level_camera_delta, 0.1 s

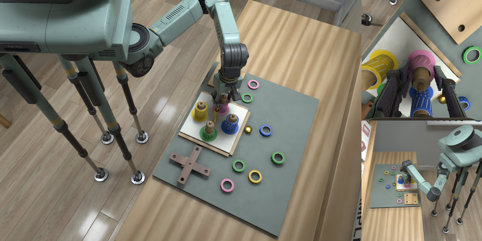R 157 871 561, 0 100 0, 95 0 32, 43. Base. Camera 1819, 0 88 48, 100 0 0

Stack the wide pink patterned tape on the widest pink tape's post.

R500500500500501500515 B500500500
